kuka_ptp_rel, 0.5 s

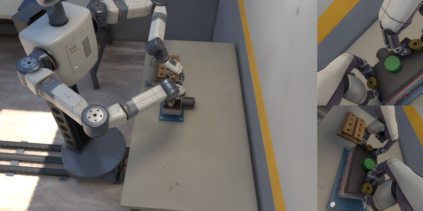R joints 80 13 -87 76 101 -57 -37, 545 96 106, 0 0 -100, -5 100 0, 26, tips 14 25 124, 23 66 125, 6 67 125, -10 42 57, -22 41 52. L joints 75 58 -87 128 41 -82 86, 495 217 105, 0 -1 -100, -98 -21 0, 27, tips 15 -25 124, 23 -68 125, 7 -68 125, -10 -41 63, -22 -40 55. Torso joints 721. Base. Camera 877 -721 1144, -28 57 -77, 89 45 0

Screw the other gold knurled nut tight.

R: PTP_REL {A1 -0.75, A2 -9.27, A3 3.92, A4 -17.92, A5 8.29, A6 -19.66, A7 -33.72}
R: GRIP(26.5)
R: SET_thumb({thumb_x 1.1, thumb_y 0.6, thumb_z 0.2})
R: SET_index({index_x 0.5, index_y 1.1, index_z 0.5})
R: SET_middle({middle_x 0.0, middle_y 1.4, middle_z 1.0})
R: SET_ring({ring_x 1.1, ring_y -2.1, ring_z 3.8})
R: SET_little({little_x 0.9, little_y -1.8, little_z 3.7})
L: PTP_REL {A1 -1.70, A2 -10.12, A3 2.79, A4 -5.28, A5 3.20, A6 -21.58, A7 24.49}
L: GRIP(27.5)
L: SET_ring({ring_x 0.1, ring_y 0.0, ring_z 2.3})
L: SET_little({little_x 0.6, little_y 0.1, little_z 1.6})
SET_torso({t1 0.8})
